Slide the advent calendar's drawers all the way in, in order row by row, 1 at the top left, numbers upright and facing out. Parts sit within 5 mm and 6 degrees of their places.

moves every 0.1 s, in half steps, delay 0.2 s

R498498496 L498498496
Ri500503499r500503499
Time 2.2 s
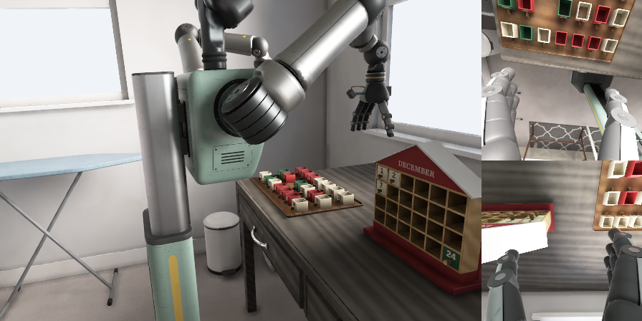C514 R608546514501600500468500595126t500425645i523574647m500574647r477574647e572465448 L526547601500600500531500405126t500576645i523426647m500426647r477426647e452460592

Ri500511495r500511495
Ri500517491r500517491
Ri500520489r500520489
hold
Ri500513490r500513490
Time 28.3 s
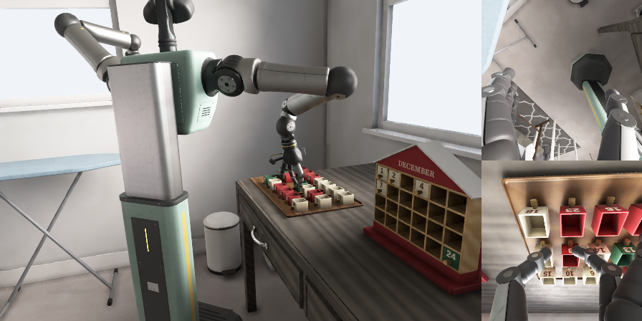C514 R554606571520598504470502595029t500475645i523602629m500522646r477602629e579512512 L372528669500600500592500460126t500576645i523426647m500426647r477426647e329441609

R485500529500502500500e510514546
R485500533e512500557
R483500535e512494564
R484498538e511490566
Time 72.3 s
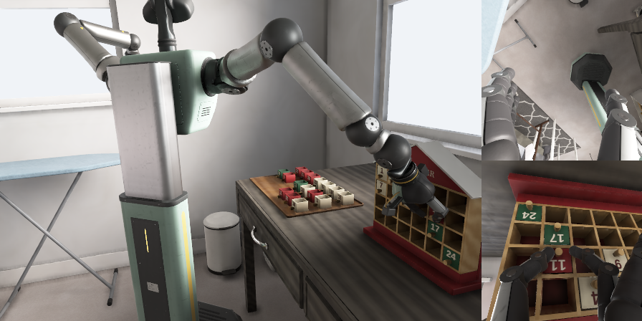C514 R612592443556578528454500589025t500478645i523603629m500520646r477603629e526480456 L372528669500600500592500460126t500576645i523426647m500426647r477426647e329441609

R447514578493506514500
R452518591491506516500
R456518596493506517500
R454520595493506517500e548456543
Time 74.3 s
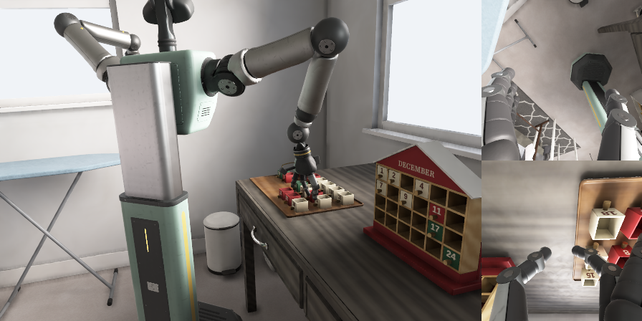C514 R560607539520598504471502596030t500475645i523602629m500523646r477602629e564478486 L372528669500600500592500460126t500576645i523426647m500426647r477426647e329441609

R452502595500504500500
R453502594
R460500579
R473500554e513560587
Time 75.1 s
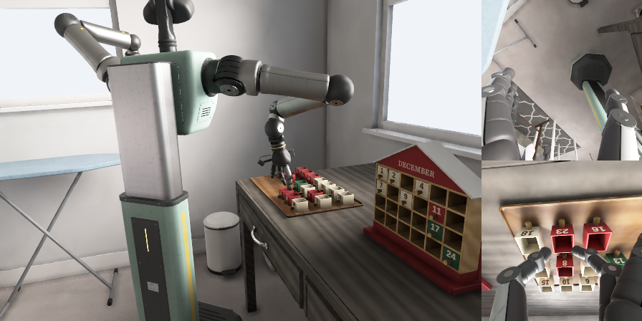C514 R543608573520598504474501597030t500475645i523602629m500523646r477602629e581515526 L372528669500600500592500460126t500576645i523426647m500426647r477426647e329441608

R481502535498502499500e503498577
R470508557e496500609
R467518562e488498613
R478534543e486500580
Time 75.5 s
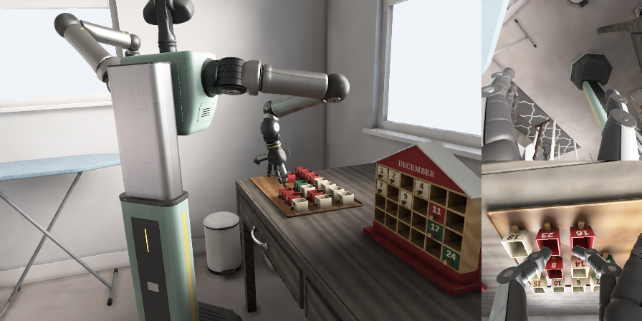C514 R539609582520598503475502597030t500475645i523602629m500523646r477602629e581514545 L372528669500600500592500460126t500576645i523426647m500426647r477426647e329441608

R490536518e492504536
R496518502e498504511
Re502498501
hold
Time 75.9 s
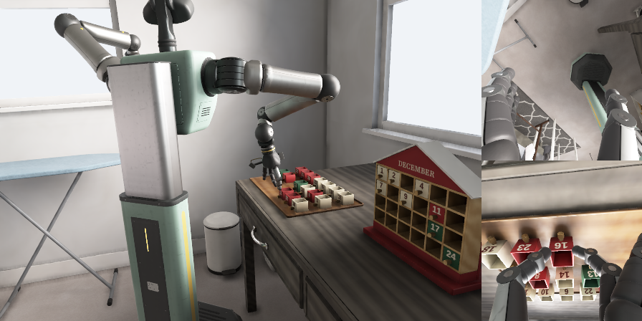C514 R536615588521598503475503597030t500475645i523602629m500523646r477602629e579515556 L372528670500600500592500460126t500576645i523426647m500426647r477426647e329441608

hold
hold
hold
R499500497
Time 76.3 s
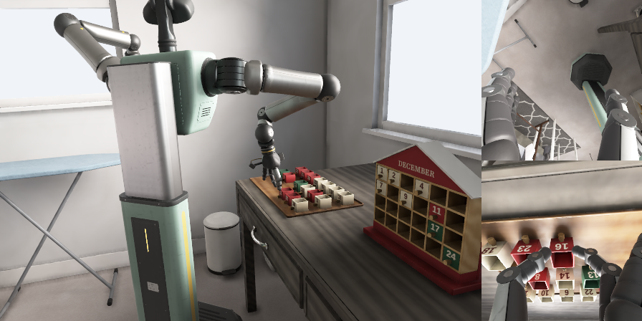C514 R536615588520598503475502597030t500475645i523602629m500523646r477602629e579514556 L372528669500600500592500460126t500576645i523426647m500426647r477426647e329441608

hold
R499500497
R499500497
hold
R501502498t500502500m500499500
R504524498t500505500m500496500e500504500
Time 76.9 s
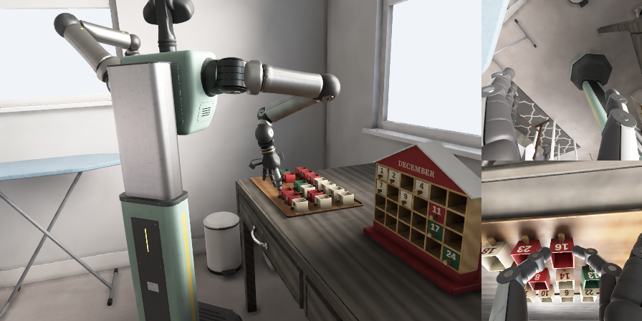C514 R536615588520598503475502597030t500475645i523602629m500523646r477602629e579515556 L372528669500600500592500460126t500576645i523426647m500426647r477426647e329441608

R507550497503500499500t500505500e497516498
R507554497t500505500m500495500e496522495
R506542499t500505500m500495500e498518496
R503522499t500505500m500495500
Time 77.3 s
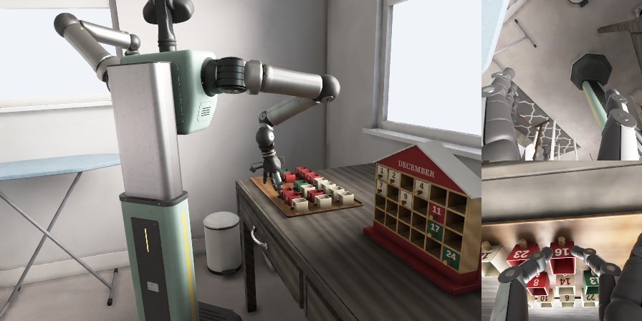C514 R536621588521598503475502597024t500478645i523602629m500520646r477602629e579516556 L372528669500600500592500460126t500576645i523426647m500426647r477426647e329441608

R501506498t500505500m500495500
Rt500505500m500495500
Rt500506500m500495500
Rt500506500m500495500
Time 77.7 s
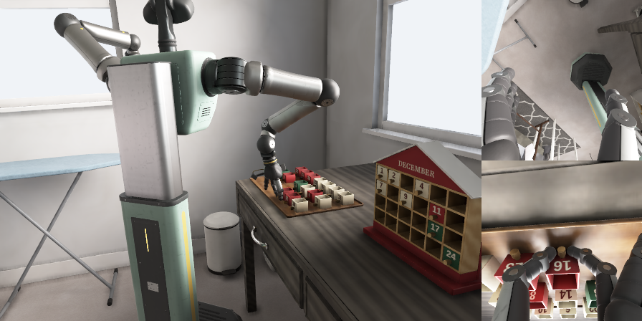C514 R537626588521598504475502597013t500483645i523602629m500514646r477602629e579519555 L372528669500600500592500460126t500576645i523426647m500426647r477426647e329441608

Rt500502500m500499500
Rt500508496i500499501m500489495r500499501
Rt500516492i500496503m500477488r500496503
R500494500t500523487i500493506m500467479r500493506
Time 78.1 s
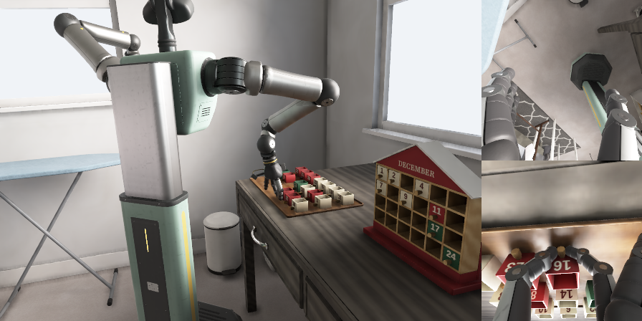C514 R537626588521598504475502597010t500485646i523602629m500512647r477602629e579518555 L372528669500600500592500460126t500576645i523426647m500426647r477426647e329441609

R498484499i500493505m500468481r500493505
R499484497t500517492i500494505m500474486r500494505
R499492497t500511496i500494505m500482492r500494505
Rt500509497i500493504m500485494r500493504
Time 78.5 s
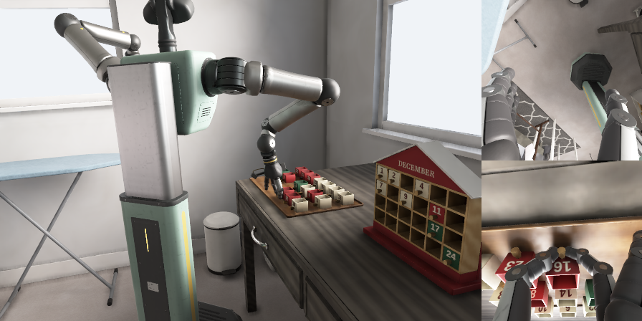C514 R537625588521598504475501597005t500488644i523596635m500511646r477596635e579518555 L372528669500600500592500460126t500576645i523426647m500426647r477426647e329441608

Ri500494504r500494504
R500496500i500495503r500495503
R501482498i500493504m500484493r500493504
R499460497
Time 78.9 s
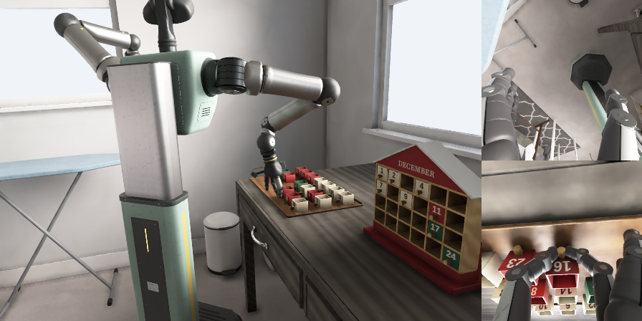C514 R537624588521598504475501597007t500487645i523589640m500511646r477589640e579517555 L372528669500600500592500460126t500576645i523426647m500426647r477426647e329441608

R505442486
R510432471i500497502r500497502e511456469
R521446444t500511495i500497501m500483492r500497501e516450438
R531466419500498500500i500498501r500498501
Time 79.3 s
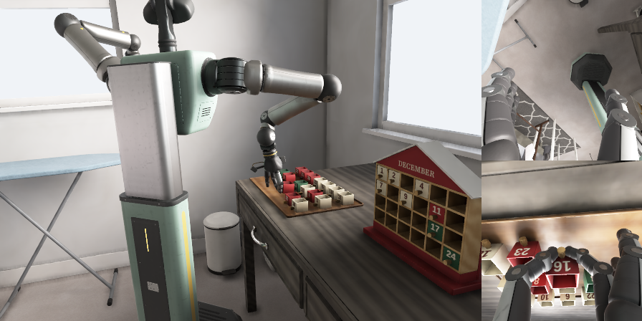C514 R538615586520598504475501597007t500487645i523582643m500511646r477582643e581511550 L372528669500600500592500460126t500576645i523426647m500426647r477426647e329441608

R535484403i500499500r500499500
R537494399498498499500t500510496i500498501m500484493r500498500
R530498424
R515500460r500498501
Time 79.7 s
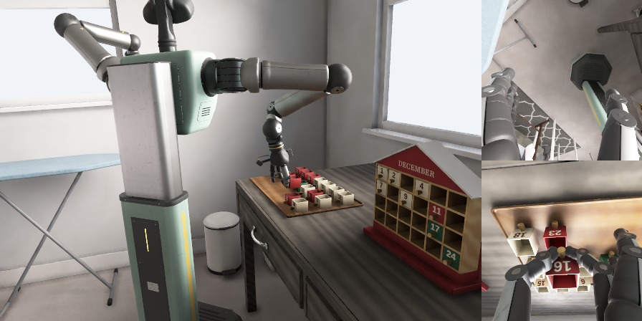C514 R545608569520598505474501597007t500487645i523580644m500511646r477580644e581506520 L372528669500600500592500460126t500576645i523426647m500426647r477426647e329441608

R510500478
R507500483
R509498480
R514496473
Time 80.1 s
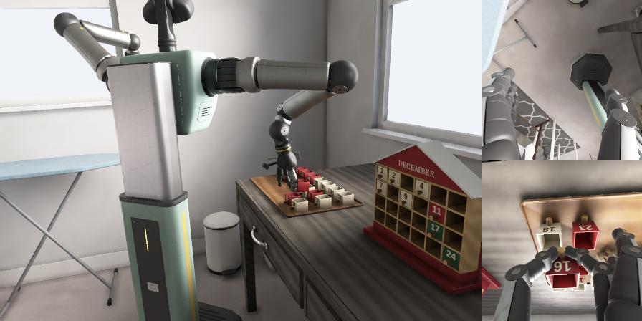C514 R548608560521598504473502596007t500487645i523578645m500511646r477578645e578505507 L372528669500600500592500460126t500576645i523426647m500426647r477426647e329441609

R512498472e473506443
R504500476500498500500e473518450
R502500482e472524456
R507500476e464520444
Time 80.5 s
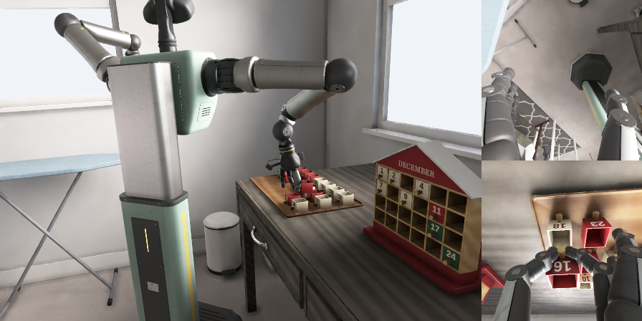C514 R551608555520598504473501596007t500487645i523578645m500511646r477578645e573506496 L372528669500600500592500460126t500576645i523426647m500426647r477426647e329441608

R515500450e433510403
R524498422e402488377
R534496404500498500500e383466377
R538496398e372464393
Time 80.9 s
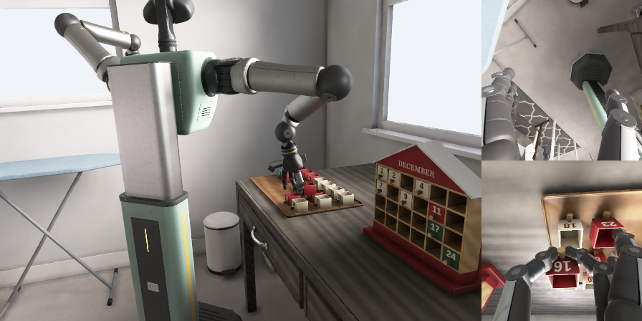C514 R552609550520598504472501596007t500487645i523578645m500511646r477578645e565509483 L372528670500600500592500460126t500576645i523426647m500426647r477426647e329441609

R537496399501498498500
R535498403501498498500e397450442
R534500404e437426472
R537498404501496498500e461408490
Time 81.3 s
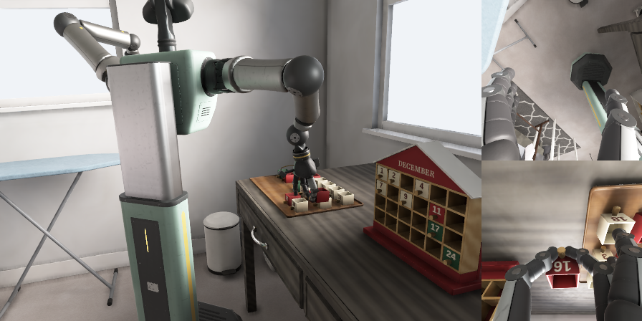C514 R562608526520598505472501596007t500487645i523578645m500511646r477578645e534499457 L372528669500600500592500460126t500576645i523426647m500426647r477426647e329441609

R538498402502496497500e473410501
R537498399503496492500e483418510
R535496403504494491500e495428518
R535494403503494492500m500483492e509438523
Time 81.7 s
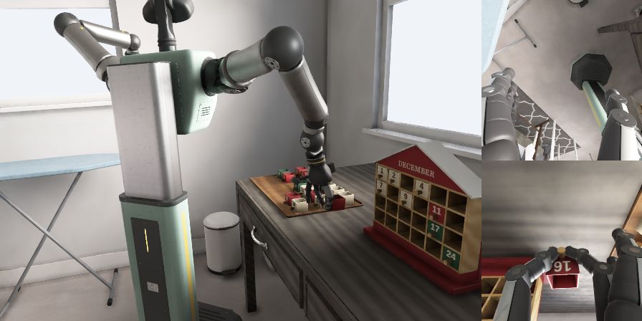C514 R570608505522597506469501595007t500487645i523578645m500511646r477578645e528480457 L372528669500600500592500460126t500576645i523426647m500426647r477426647e329441609

R537496404503494492500t500509496m500484492e521450526
R537496404504494491500e531462529
R536496401504496491500e537478528
R535496403504496491500m500484493e521496512
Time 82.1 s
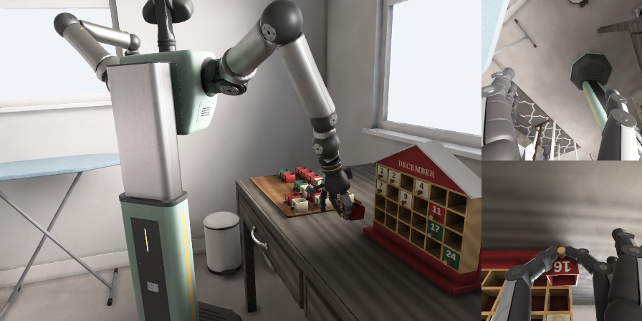C514 R577607486526596509466501594007t500487645i523578645m500511646r477578645e530470461 L372528669500600500592500460126t500576645i523426647m500426647r477426647e329441609

R537496404506494492500t500510496
R537494404506494492500
R537494411503496492500
R538496427503496492500
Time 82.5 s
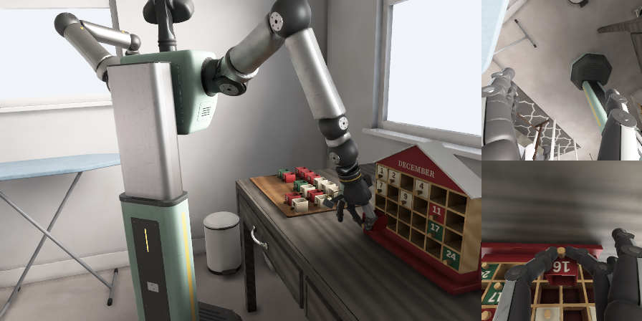C514 R587606462532594515461499592007t500486645i523578645m500511646r477578645e534470463 L372528669500600500592500460126t500576645i523426647m500426647r477426647e329441609

R539498457e496530488
R538498483e502522494
R527498496
hold
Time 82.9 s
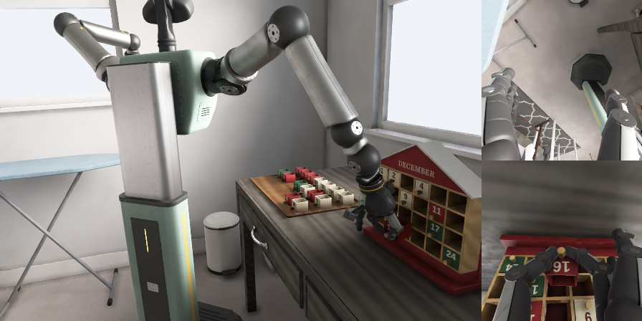C514 R595606449536592517459499591007t500486645i523578645m500511646r477578645e533476460 L372528669500600500592500460126t500576645i523426647m500426647r477426647e329441609

hold
hold
hold
hold
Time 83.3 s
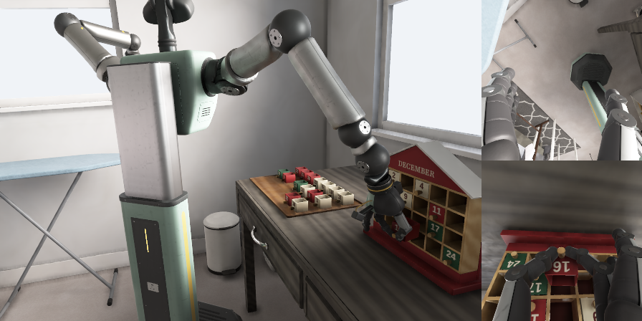C514 R598606449536592517459499591007t500486645i523578645m500511646r477578645e534476460 L372528669500600500592500460126t500576645i523426647m500426647r477426647e329441609

R496498502496502485500
R495498504494504474500
R494496501496504481500
hold
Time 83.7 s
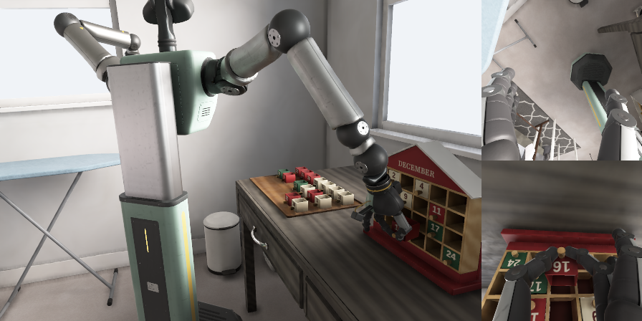C514 R598606449542590515460504592007t500486645i523578645m500511646r477578645e529477458 L373528669500600500592500460126t500576645i523426647m500426647r477426647e329441609

hold
hold
hold
hold
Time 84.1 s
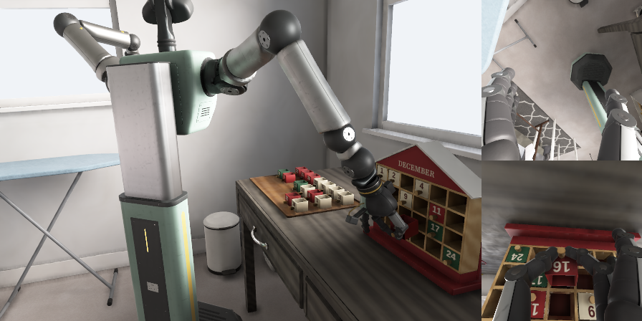C514 R597606449548587513461507592007t500486645i523578645m500511646r477578645e528477457 L372528669500600500592500460126t500576645i523426647m500426647r477426647e329441609

R501502503495500507500
R502504504491500513500
R502502504493500510500
hold
